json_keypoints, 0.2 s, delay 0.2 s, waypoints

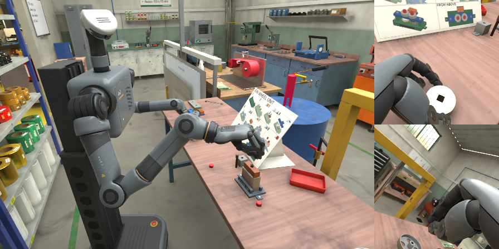R 608 -339 1117, 62 -14 -77, 75 -16 64, 0, tips 16 41 123, 24 52 125, 6 50 124, -13 41 61. L 419 262 839, -6 -62 -79, -100 0 8, 28, tips 15 -15 123, 26 -75 125, 6 -44 67, -13 -40 59. Base. Camera 426 -885 1485, -4 90 -44, 100 3 -3
{"right": {"points": [533.1, -322.3, 1209.1, 600.6, -337.0, 1110.4, 615.6, -340.1, 1123.2], "thumb": [16.4, 41.4, 122.9], "index": [23.9, 52.4, 124.8], "middle": [5.6, 50.3, 124.2], "ring": [-13.3, 41.5, 60.8]}, "left": {"points": [426.8, 335.5, 933.1, 395.2, 261.5, 840.9, 443.4, 261.7, 836.8], "thumb": [14.5, -14.8, 123.5], "index": [26.1, -75.2, 124.9], "middle": [5.6, -44.1, 66.7], "ring": [-13.3, -40.5, 59.4]}, "base": [0.0, 0.0, 0.000]}

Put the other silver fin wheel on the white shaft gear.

{"right": {"points": [533.3, -321.7, 1209.2, 600.6, -336.4, 1110.5, 615.7, -339.5, 1123.2], "thumb": [16.9, 43.9, 121.8], "index": [23.9, 49.3, 124.0], "middle": [5.6, 48.9, 123.5], "ring": [-13.3, 41.5, 60.7]}, "left": {"points": [427.6, 344.8, 963.4, 402.6, 270.6, 870.9, 436.8, 270.8, 867.8], "thumb": [19.6, -28.3, 122.0], "index": [24.6, -58.2, 121.4], "middle": [5.6, -44.1, 64.6], "ring": [-13.2, -41.4, 57.4]}, "base": [-0.1, 0.0, 0.000]}
